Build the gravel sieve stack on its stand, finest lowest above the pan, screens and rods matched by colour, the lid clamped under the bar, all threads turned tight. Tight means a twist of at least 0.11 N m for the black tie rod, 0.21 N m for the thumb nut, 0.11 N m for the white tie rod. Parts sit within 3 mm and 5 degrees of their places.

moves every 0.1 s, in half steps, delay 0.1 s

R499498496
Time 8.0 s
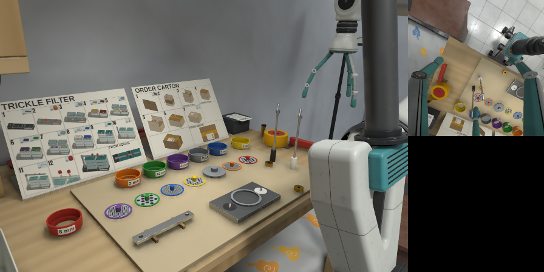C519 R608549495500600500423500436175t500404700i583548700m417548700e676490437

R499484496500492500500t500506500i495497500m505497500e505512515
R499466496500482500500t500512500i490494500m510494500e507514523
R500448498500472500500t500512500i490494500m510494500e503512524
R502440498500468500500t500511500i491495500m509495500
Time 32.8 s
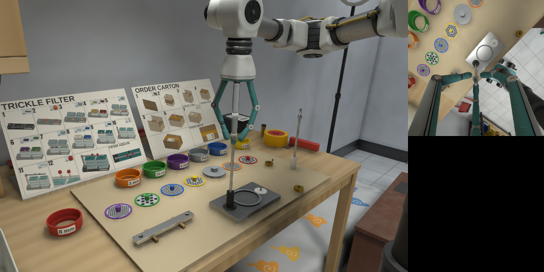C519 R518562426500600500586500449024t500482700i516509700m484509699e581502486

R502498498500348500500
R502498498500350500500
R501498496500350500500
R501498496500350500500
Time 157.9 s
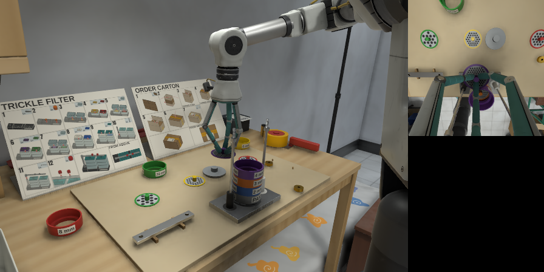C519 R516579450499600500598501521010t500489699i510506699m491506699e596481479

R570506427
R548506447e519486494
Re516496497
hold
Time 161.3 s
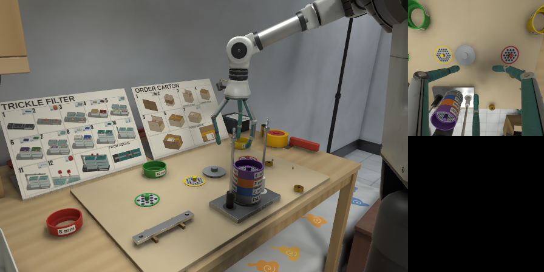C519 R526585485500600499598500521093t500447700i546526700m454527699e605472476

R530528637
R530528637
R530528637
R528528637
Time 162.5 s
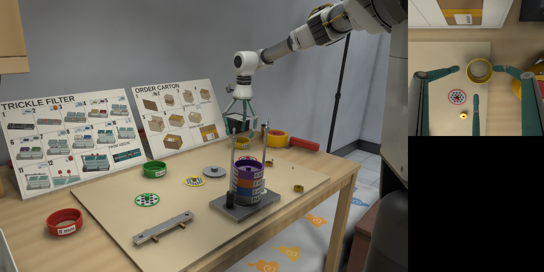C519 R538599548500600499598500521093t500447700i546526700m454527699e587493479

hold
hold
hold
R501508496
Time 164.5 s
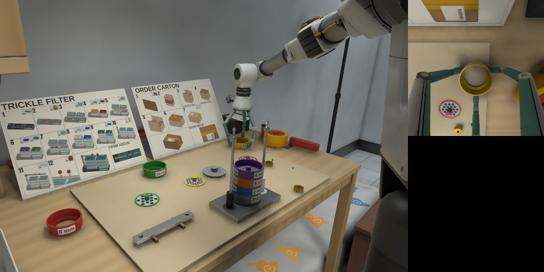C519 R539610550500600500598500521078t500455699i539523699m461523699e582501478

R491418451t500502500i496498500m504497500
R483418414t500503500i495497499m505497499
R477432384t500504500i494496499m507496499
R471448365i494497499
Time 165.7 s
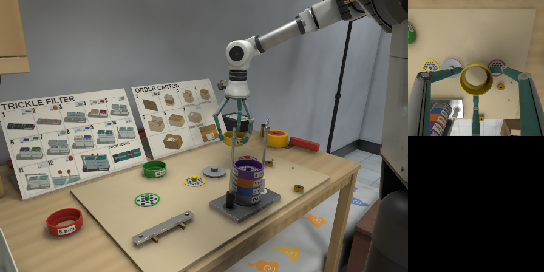C519 R526587498500600501598500521078t500455700i539523700m460523700e604474477

R468464353
R468464353i496498500
R468464355t500503500
R479466355
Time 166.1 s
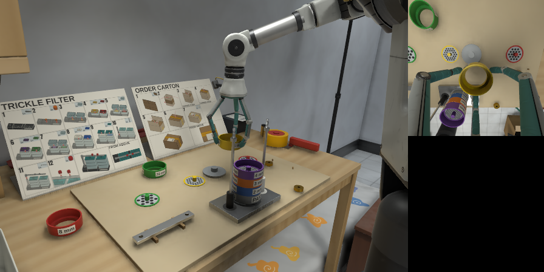C519 R520582474500600500598500521078t500455699i539523699m460523699e603474477

R495470356
R523478360
R555490369e518492496
R570500389
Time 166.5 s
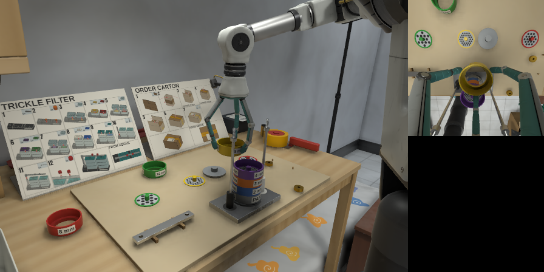C519 R520577452500600500598500521078t500455699i539523700m460523699e600477478

R569506413
R551506442t500502500
R530504467
Rm505498500
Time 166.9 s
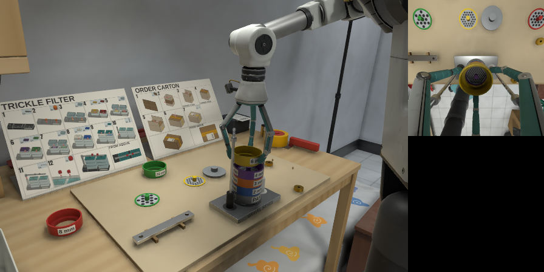C519 R530578439500600500598500521078t500455699i539523700m460523699e603475477

hold
Rt500504499i495498499
Rt500504500
R501500496t500503500m505497499
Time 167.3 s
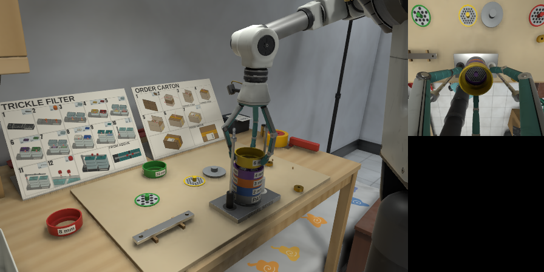C519 R531579438500600500598500521078t500455699i539523699m460523700e604474477

R501510496t500502500i496498500m505497499
R501518496t500501500i497499500m503498499
R502518498t500501500i499500500m501500500
Rt500499500i501500500m500501500
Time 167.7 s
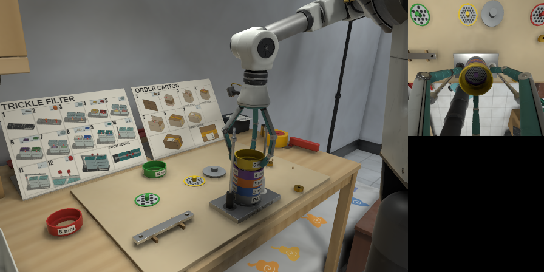C519 R531581438500600500598500521078t500455699i539523699m460523699e603475477

Ri501501500m499501501
Rt500498500i502501500m498501500
Rt500497500i502501500m497501500
Rt500494500i505503500m495502500
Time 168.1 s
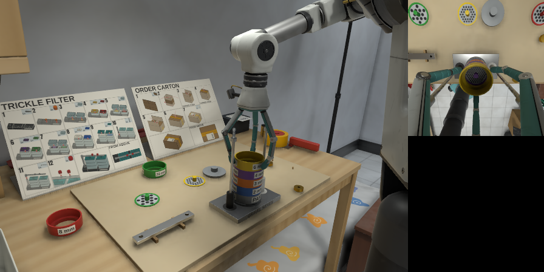C519 R531582438500600500598500521082t500453699i541524699m459524700e603475477

Ri504502500m497502500
hold
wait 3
R501474496
R498452500t500503500i498498500m502498500
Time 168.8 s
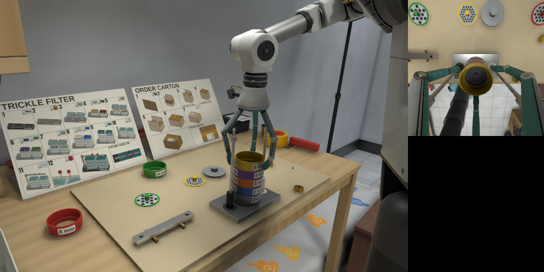C519 R531582438500600500598500521091t500448699i545526699m455526700e603475477

R478438521t500509500i493496500m507496500
R453440549t500512500i490494500m510494500
R426462575t500512500i490494500m510494500
R409486591t500512500i490494500m510494500
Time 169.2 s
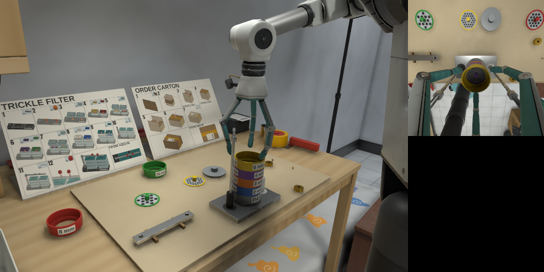C519 R528574441500600500598500521076t500456699i539522699m461523700e604474477

R402520593t500512500i490494500m511494500
R402548585t500512500i490494500m511494500
R407578570t500512500i490494500m511494500
R412596558t500505500i490495500m505497500
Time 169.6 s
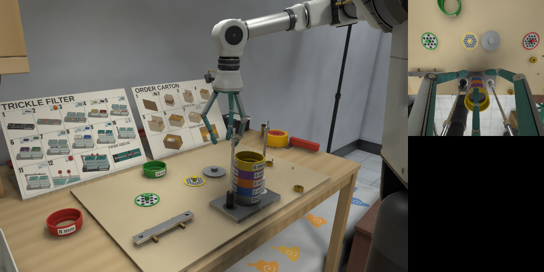C519 R513575456500600499598500521046t500472699i526515699m474515700e596481479

R418608547t500505500i496498500m505497500
R423608543t500501500m502499500e423568496
R434592535t500508498i493496497m510494497
R449570528t500501500i498499500m502499500
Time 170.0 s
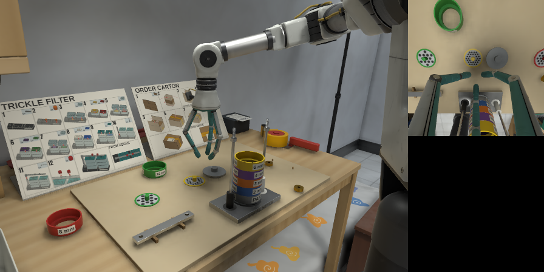C519 R499592465501600499598500521029t500480699i519511699m482511700e583494479

R470542515t500505499i494496499m506496498
Rt500497501i502501501m497502501
Ri502501501
Rm496502501
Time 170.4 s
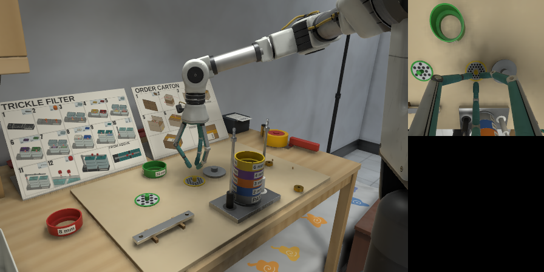C519 R492601469500600499598500521018t500484699i514508698m487507698e576499479

hold
hold
R502510498
R502522498
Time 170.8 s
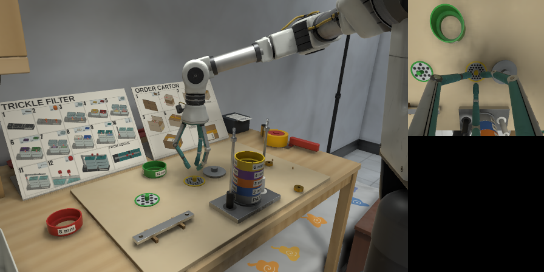C519 R492601469500600500598500521025t500481699i517510700m483509699e576499479

R501540496
R501550496t500502500i497499500m502499500
R501550496t500504500i495497500m504498500
R502540498t500504500
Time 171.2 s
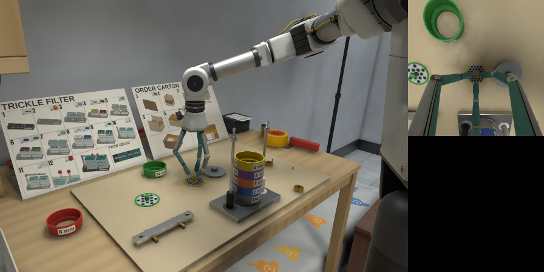C519 R492608469500600499598500521023t500482699i515509700m484509699e575501478

R502524498t500504500i496497500m504498500
R502512498t500504500i496498500m504498500
Rt500504500
Rt500503499i495497498m504498499
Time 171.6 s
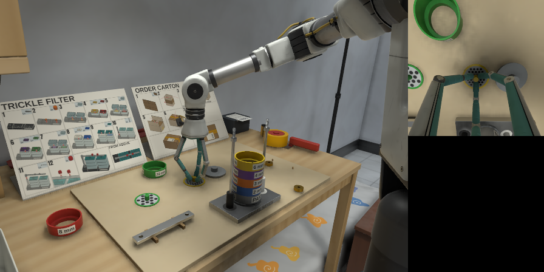C519 R492612469500600500598500521012t500487699i510506700m489507699e574504477

Rt500506497i490494495m509495496
Rt500509496i486492494m513492494
Ri488493495
Rm512493495
R502484498
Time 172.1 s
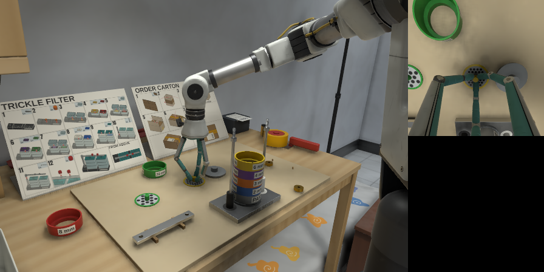C519 R492613469500600500598500521009t500488698i509505699m490506698e574504477

R502466498
R505438497
R514408491
R530388485
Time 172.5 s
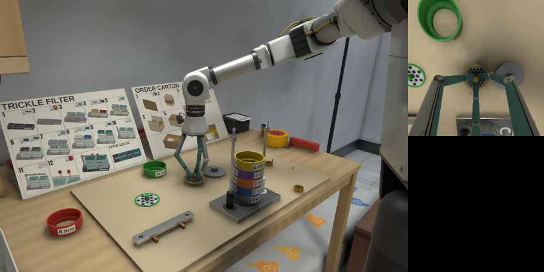C519 R492609469500600500598500521009t500489698i509505699m490506698e575502478

R546378478
R560378473
R569380469
R573390459
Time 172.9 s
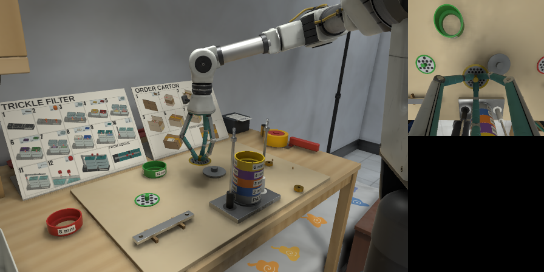C519 R498591467500600500598500521009t500489698i509505699m490506698e583493479

R582404445
R589428427
R594454414
R594478404
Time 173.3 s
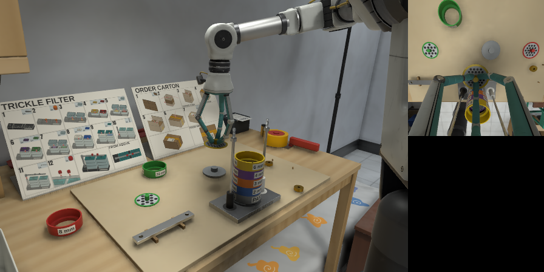C519 R510575459499600500598501521009t500489698i509505699m490506698e595481479

R593494400
R582502408e542470487
R567506424
R544506449
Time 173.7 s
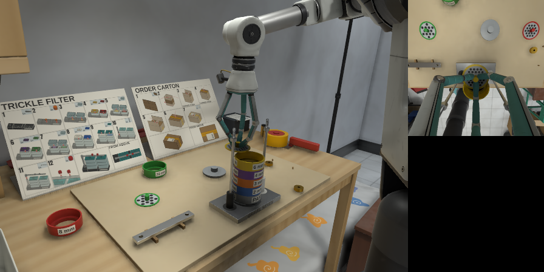C519 R525573444500600500598500521009t500489698i509505699m490506698e603474477

R525504472
hold
hold
R501498496
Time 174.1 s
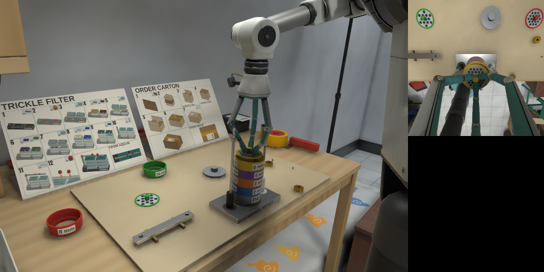C519 R530574438500600500598500521009t500489698i509505699m490506698e605473476

hold
R501500496
R502512498
R502526498
R502536498
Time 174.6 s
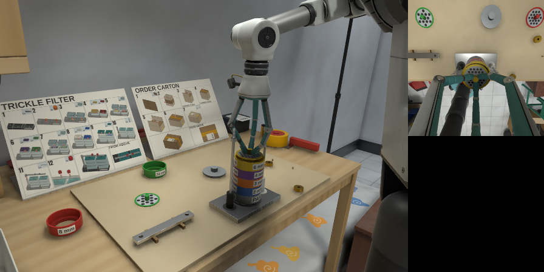C519 R531575438500600500598500521009t500489698i509505699m490506698e605473476

R502540498t500506498i491494496m509495496
Rt500502499i497498499m503498499
Rt500499500i501500500m499500500
Rt500499500i501501500m499501500
